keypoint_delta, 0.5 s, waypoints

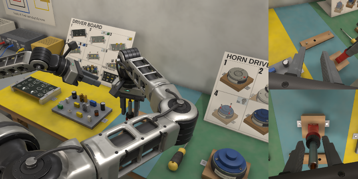R -11 542 679, 0 100 0, -95 0 32, 35. L -139 475 780, 78 56 27, 33 0 -95, 31. Base. Camera 691, 0 55 84, 100 -1 0

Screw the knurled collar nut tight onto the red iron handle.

R500500501502499525498499472 L500500500 B500500500
